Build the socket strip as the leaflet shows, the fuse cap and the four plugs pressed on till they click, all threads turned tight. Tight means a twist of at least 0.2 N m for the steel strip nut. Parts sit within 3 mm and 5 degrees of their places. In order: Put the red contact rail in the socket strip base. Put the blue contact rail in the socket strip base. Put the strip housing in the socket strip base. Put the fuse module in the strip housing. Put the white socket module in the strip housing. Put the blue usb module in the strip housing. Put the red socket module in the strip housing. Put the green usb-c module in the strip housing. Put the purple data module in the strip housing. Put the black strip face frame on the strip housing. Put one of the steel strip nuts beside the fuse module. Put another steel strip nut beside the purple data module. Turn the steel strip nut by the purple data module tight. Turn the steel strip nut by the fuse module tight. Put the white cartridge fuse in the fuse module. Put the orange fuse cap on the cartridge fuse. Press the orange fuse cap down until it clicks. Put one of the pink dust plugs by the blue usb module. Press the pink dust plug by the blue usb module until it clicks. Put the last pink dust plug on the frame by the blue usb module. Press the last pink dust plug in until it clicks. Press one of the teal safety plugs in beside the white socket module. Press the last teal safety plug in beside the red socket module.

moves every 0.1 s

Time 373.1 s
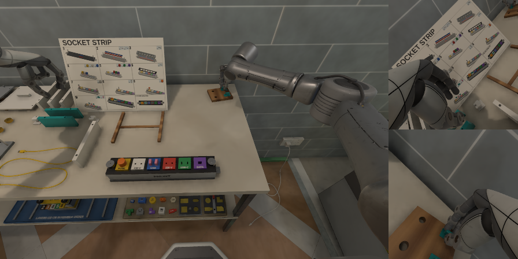C549 R538622432500600500477500597002t517540634i526559635m506558635r489543569e591565331 L384579364500600500469500405033t515474634i526424635m507425635r489457571e350522255

R501496499t501509497i499494498m500494498r500500497
R501493499t501509497r500500497
R501490499t501509497r500500497
R501487498t501510497r500501497
R501484498
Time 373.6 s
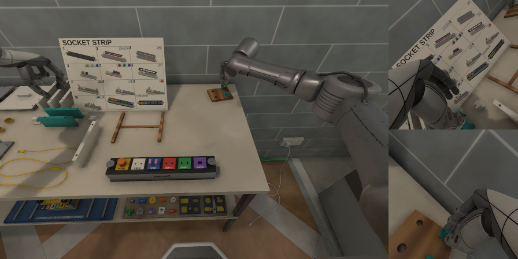C549 R538617432500600500477500597002t517540634i526558635m507557635r489544564e591563331 L384579364500600500468500405033t515474634i526424635m507425635r489457571e350522255

R501484499t501510497r500501497
R500490499
hold
Rt501510497r500501498
hold
R501496498
